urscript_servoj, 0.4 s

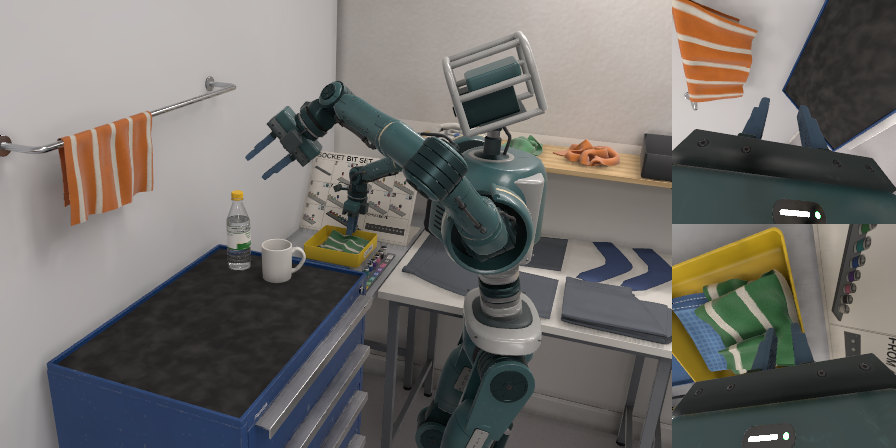R joints 66 67 -106 32 -57 56 -25, 391 -705 57, 12 -3 -99, -32 -95 -1, 21. L joints 149 46 -116 107 -89 70 149, 516 204 565, 76 -1 -65, -65 1 -76, 40. Torso joints 478. Base. Camera 232 1509 973, 9 -92 -37, -99 -10 2
servoj([1.1476, 1.1763, -1.8438, 0.5610, -0.9883, 0.9835, -0.4299]) # right
rq_move(206) # right
servoj([2.6001, 0.7960, -2.0211, 1.8641, -1.5466, 1.2172, 2.6006]) # left
rq_move(162) # left
set_torso([0.478])
set_base([0.000, 0.000, 0.0000])

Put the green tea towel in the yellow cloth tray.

servoj([1.2034, 1.2099, -1.8535, 0.6045, -1.0367, 1.0153, -0.4012]) # right
rq_move(199) # right
set_base([0.000, 0.000, 0.0003])
